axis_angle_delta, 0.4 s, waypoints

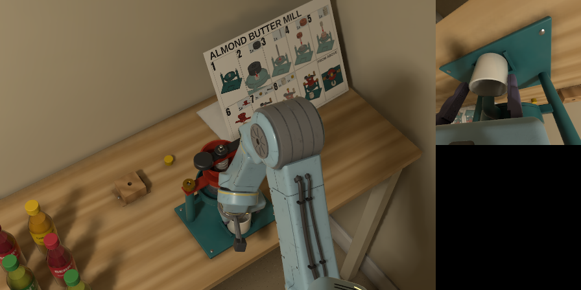R 444 -69 861, 21 -4 -98, 19 98 0, 69. Base. Camera -136 358 2062, 51 -35 -79, -55 -83 1

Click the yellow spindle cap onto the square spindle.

position: -0.1 0.4 0.2; rotation: -0.88 -0.39 -0.26 0.1; gripper: 6.9
base: 0.0 0.0 0.0
